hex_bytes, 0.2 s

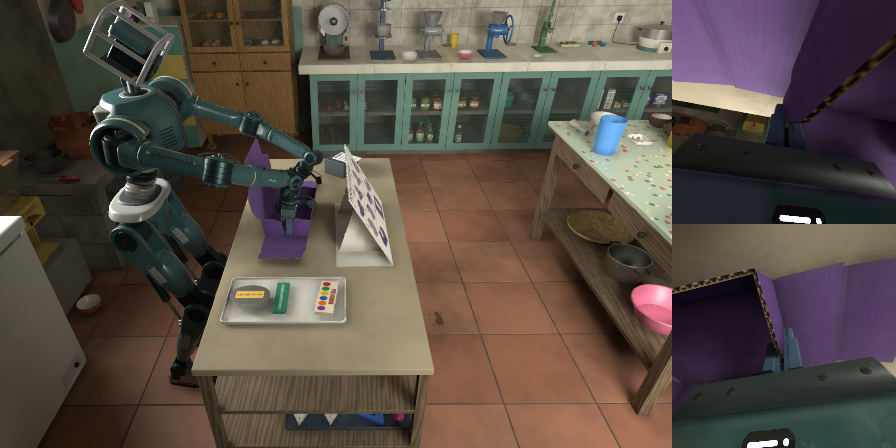R -185 947 1388, -7 100 0, -3 0 -100, 3. L -229 932 1631, -62 78 3, -5 0 -100, 2. Base. Camera 980, -1 55 83, 100 1 0

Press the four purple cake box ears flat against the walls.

7F97FB7FD800800800D6F800800800800800800F7B800800800
